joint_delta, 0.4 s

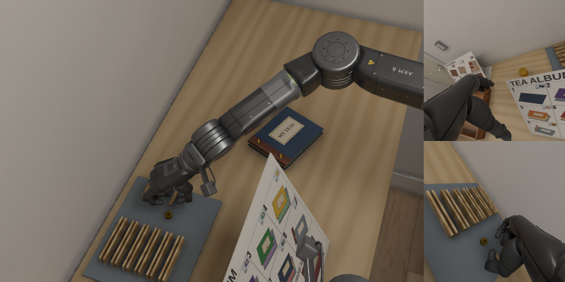R joints 96 39 -111 65 -104 40 -140, 681 -301 34, 0 0 -100, 100 -3 0, 16, tips 17 25 107, 17 68 108, 6 44 74, -10 40 66, -22 40 59. L joints 91 27 -45 86 51 -107 39, 587 171 318, 0 0 -100, -100 0 0, 96, tips 15 12 123, 21 -106 124, 4 -106 125, -13 -107 122, -28 -104 102. Torso joints 243. Base. Camera 649 405 1116, -6 -63 -78, -99 13 -2

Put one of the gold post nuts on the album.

R466466499460488476514501t500500500i500500500m500500500r500500500l500500500 L500500500501500500500500 B500500500
